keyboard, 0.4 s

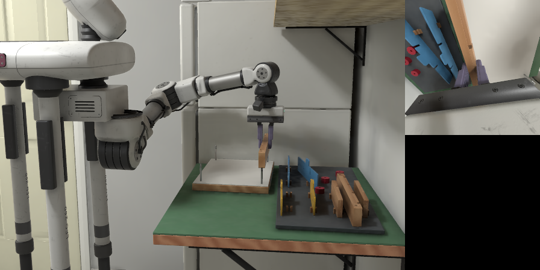R 195 309 1505, 0 100 1, -98 0 18, 18. Base. Camera 1303, 0 18 98, 100 1 0

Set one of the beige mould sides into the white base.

> f2 x18
